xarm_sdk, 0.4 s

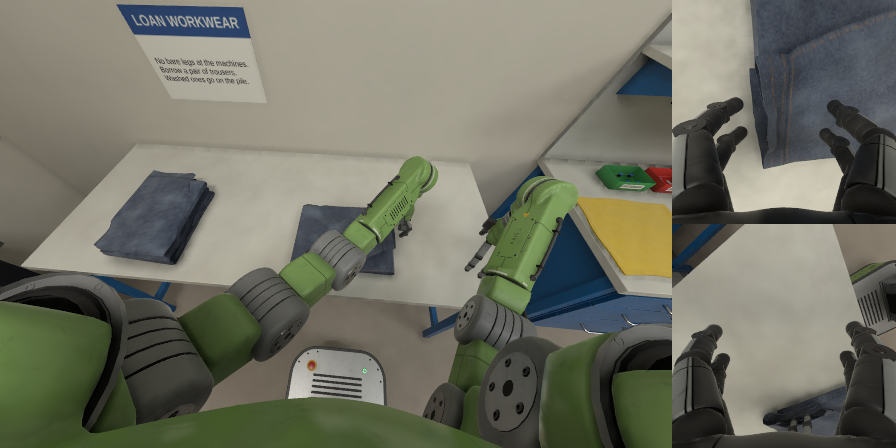R 457 -411 119, 0 0 -100, -86 51 0, 126, tips 19 -74 146, 18 74 146, -18 75 146, -18 -74 146. L 548 -135 79, 0 13 -99, 0 99 13, 90, tips 19 54 147, 18 -52 148, -18 -52 147, -18 51 147. Base. Camera 105 4 730, 56 5 -82, 9 -100 0
right.set_servo_cartesian([456.8, -411.1, 118.8, -180.0, -0.1, -120.4])
right.set_gripper_position(850)
right.move_thumb(18.5, -74.0, 146.4)
right.move_index(18.4, 74.3, 146.3)
right.move_middle(-18.4, 74.5, 146.1)
right.move_ring(-18.4, -74.1, 146.1)
left.set_servo_cartesian([548.4, -134.9, 78.7, 172.6, 0.0, -179.8])
left.set_gripper_position(605)
left.move_thumb(18.5, 54.0, 146.9)
left.move_index(18.4, -51.8, 147.5)
left.move_middle(-18.4, -51.6, 147.4)
left.move_ring(-18.4, 51.3, 147.2)
base.move(0.0, 0.0, 0.0)

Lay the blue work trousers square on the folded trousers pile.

right.set_servo_cartesian([456.7, -411.0, 118.9, -179.9, -0.1, -120.4])
right.move_thumb(18.5, -73.4, 146.4)
right.move_middle(-18.4, 74.5, 146.2)
right.move_ring(-18.4, -74.1, 146.2)
left.set_servo_cartesian([545.9, -127.2, 44.2, 171.1, 0.0, -179.8])
left.set_gripper_position(644)
left.move_thumb(18.5, 55.9, 146.4)
left.move_index(18.4, -55.6, 146.7)
left.move_middle(-18.4, -56.1, 146.8)
left.move_ring(-18.4, 55.7, 146.6)
